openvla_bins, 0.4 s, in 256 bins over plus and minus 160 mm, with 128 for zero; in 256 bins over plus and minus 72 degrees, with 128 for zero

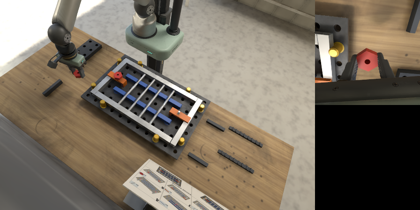R -380 -151 857, -7 49 87, -93 -36 12, 37. Base. Camera 807, 7 -49 -87

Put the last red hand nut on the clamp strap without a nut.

196 150 115 130 114 103 63 128 128 128
